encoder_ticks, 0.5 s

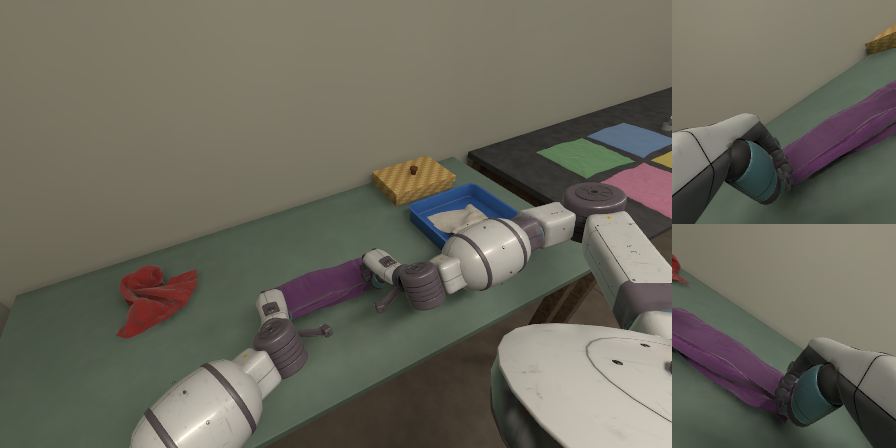R joints 121 55 -99 133 21 -85 96, 701 -173 39, 34 -6 -94, 93 -16 34, 0, tips 22 53 152, 30 69 155, 6 65 153. L joints 118 52 -95 126 24 -66 81, 750 106 39, 33 -5 -94, -93 15 -34, 0, tips 22 -53 151, 30 -69 154, 6 -65 153. Torso joints 280. Base. Camera 242 221 773, 64 -41 -65, -57 -82 -5
3419,2677,926,3566,2289,1079,3135,0,22,53,152,30,69,155,6,65,153,3395,2642,971,3476,2317,1299,2965,0,22,-53,151,30,-69,154,6,-65,153,280,0,0,2048

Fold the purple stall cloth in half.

3419,2677,926,3566,2289,1079,3135,37,21,29,153,30,86,155,6,86,155,3395,2642,971,3476,2318,1299,2965,36,21,-30,153,30,-86,154,6,-86,155,280,0,0,2048
